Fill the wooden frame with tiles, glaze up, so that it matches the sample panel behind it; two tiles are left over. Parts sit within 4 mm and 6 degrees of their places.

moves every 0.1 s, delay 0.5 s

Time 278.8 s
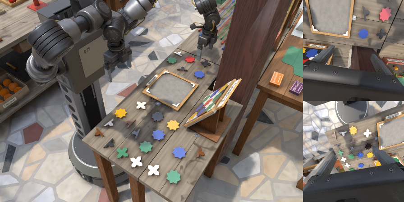C548 R468691457500600501563499577110e429613406 L573717523500600500563500577110e545631577

hold
R500498500 L500498500
R500494500e500494500 L500494500e500494500
R500489500e500488500 L500488500e500488500
R499483500e501482499 L499483500e501482500
R499478500e500479500 L499478500e500478500
R500474500e498476501 L500474500e499476500
R500472500e497475502 L500472500e498475500
R500475500e499476501 L500475500e499476500
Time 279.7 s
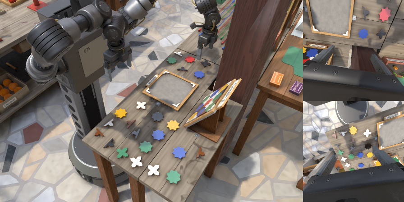C548 R468689457500600501564499577110e429613406 L573715523500600500563500577110e545630577

R499476500e500477500 L500476500e500477500
R500477500e500478500 L500477500e500477500
R500478500e500478500 L500478500e500478500
R500479500e500479500 L499479500e500479500
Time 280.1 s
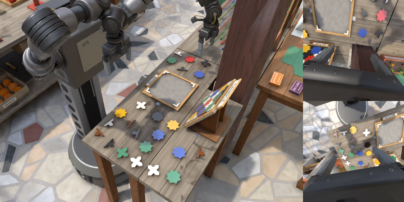C548 R468680457500600501564499577110e429604407 L573706523500600500563500577110e545622577

R499480500e500479500 L499479500e500479500
R500478500e500479500 L500478500e500478500
R500480500e501479500 L500479500e501479500
R500478500e500478500 L500477500e500478500
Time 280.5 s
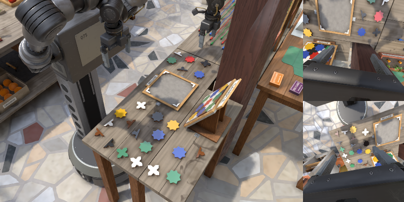C548 R468670457500600501564499577110e428594407 L573696523500600500563500577110e545612577

R500478500e500478500 L500478500e500478500
R500478500e500478500 L500478500e500478500
R499478500e500478500 L500479500e501479500
R499478500e500478500 L500478500e500478500
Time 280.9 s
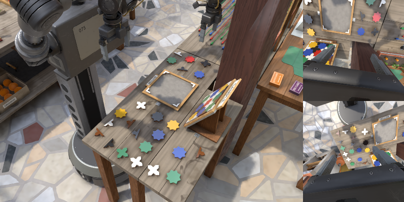C548 R468661457500600501564499577110e428586407 L573687523500600500563500577110e545603577

R500479500e500479500 L500479499e500478500
R500480500e501479500 L499479499e500479500
R500482500e502480499 L499482500e501480500
R500486500e503483498 L500486500e502483500
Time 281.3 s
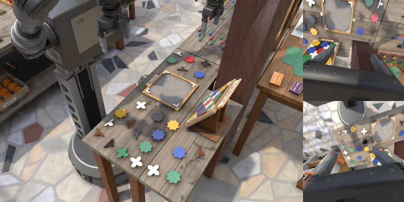C548 R468652457500600501564499577110e428577407 L573678523500600500563500577110e545594577

R500492500e502490498 L500493500e502490500
hold
hold
L500499500
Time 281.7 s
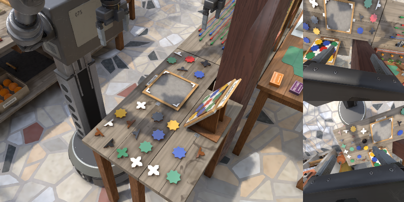C548 R468644457500600501564499577110e428568407 L573669523500600500563500577110e545585577

hold
hold
hold
L501499501
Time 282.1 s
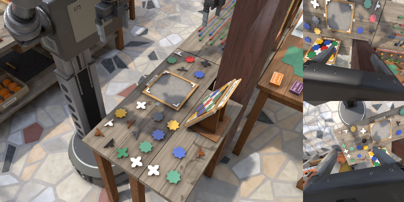C548 R468641457500600501564499577110e429563406 L573667523500600500563500577110e545581577

L503499505500499499500
L506498510499498499500
L508497515499497498500e495499512
L511497520499496498500e493498514
L513497525499496498500e492498518
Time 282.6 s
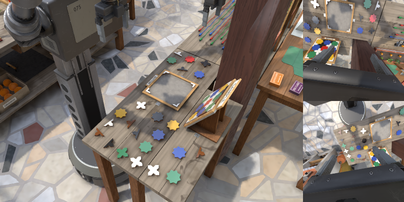C548 R468641457500600501564499577110e429563406 L573667523500600500563500577110e545581577

L516497531498495497500e491500523
L517498535498494497500e490502526
L516501540498493497500e489504529
L515503545498493497500e488506531
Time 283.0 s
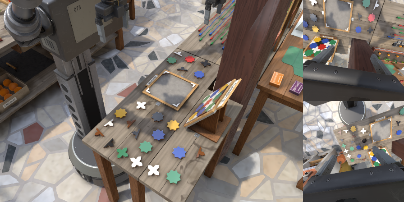C548 R468641457500600501564499577110e429563406 L576666528502600499561500579110e544581580

L514506548498493497500e486509534
R499500500 L512510550497493497500e486512534
L509515551497492498500e485516535
L506520550496493499500e486520535
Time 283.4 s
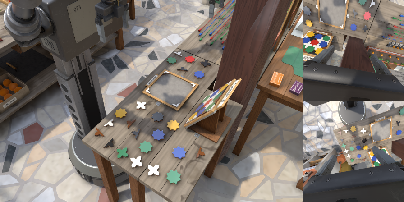C548 R468641457500600501564499577110e429563406 L582665540505600496555500584110e541581589

L503527549496494500500e487525534
L500532545497495500500e488527531
L497539540497496501500e490532528
L494544534496497502500e492536526
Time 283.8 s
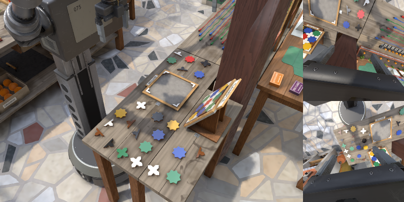C548 R468641457500600501564499577110e429563406 L588668560510599493546502589110e536585603

L491550527496498503500e494539523
L489553519496500503500e497538517
L488555511497503503500e501542512
L487556503497505504500e504543508
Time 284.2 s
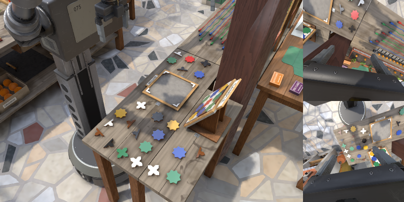C548 R468641457500600501564499577110e429563406 L589680580511599488539507592110e530595617

L488555495498506504500e507541503
L488553489498508503500e510538496
Re499500501 L489551483499510503500e512537493
L490546479500511502500
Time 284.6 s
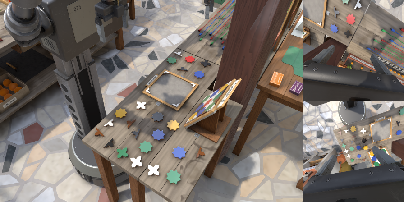C548 R468641457500600501564499577110e429563406 L585701590507598482537515592110e528610626

L493541477501512501500
L494537477501513501500e517526483
L497532476502514500500e517522481
L500526478503514499500e520513478
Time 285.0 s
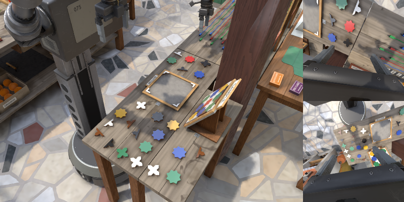C548 R468641457500600501564499577110e429563406 L580724588499597478545520587110e530627628

L502522480504515498500e518509478
L505516482504515497500e519507477
L506513485505514497500e516503478
L509509488505512497500e516500478
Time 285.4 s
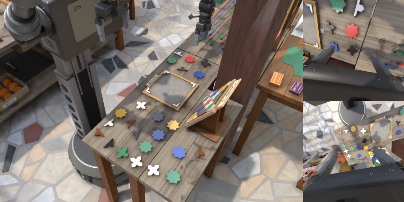C548 R468641457500600501564499577110e429563406 L578740578493598479559521578110e537640622

L511506490505512497500e513498480
L511503492505511497500e511496482
L511501494505510496500e510494484
L511499496504508496500e510496486
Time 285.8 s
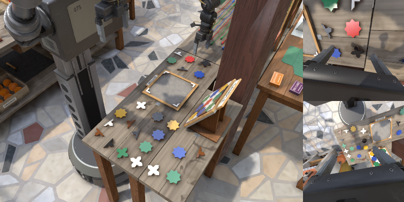C548 R468641457500600501564500577110e429563407 L579749570492599486575515564110e544644613

L510498497504507497500e506495489
L509498498503506498500e506497490
L507498499502504498500e505495492
L505499500502503498500
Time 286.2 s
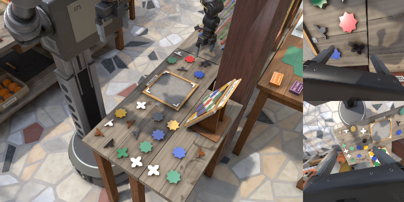C548 R468641457500600501564499577110e429563406 L583751566495600494585507552110e550644604

hold
hold
hold
L500505500500500500460
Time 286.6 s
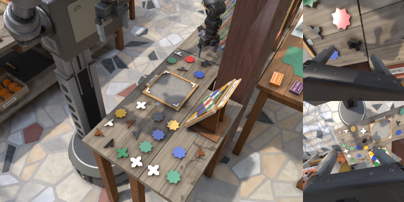C548 R468641457500600501564499577110e429563406 L587751565499600499590502544110e553642599

L500513500500500500460
L500521500500500500460
L500525500500500501460
L500523499500500500466
L500518500
